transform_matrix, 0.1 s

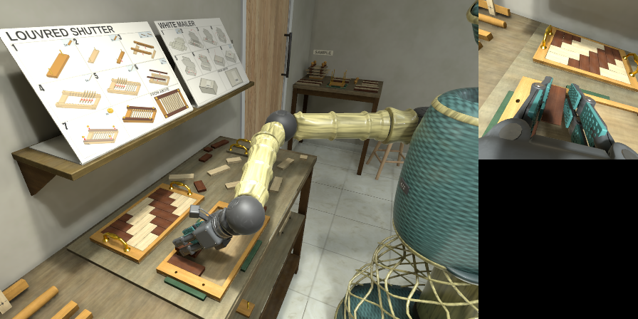R 829 245 74, 71 -24 -66, -33 -94 0, 32. Camera 617 797 634, 11 -87 -47, -99 -13 0
matrix: 0.625 -0.330 0.707 0.829 -0.222 -0.944 -0.244 0.245 0.748 -0.005 -0.664 0.074; gripper: 0.032

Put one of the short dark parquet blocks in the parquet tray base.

matrix: 0.625 -0.330 0.707 0.828 -0.222 -0.944 -0.244 0.245 0.748 -0.005 -0.663 0.069; gripper: 0.000
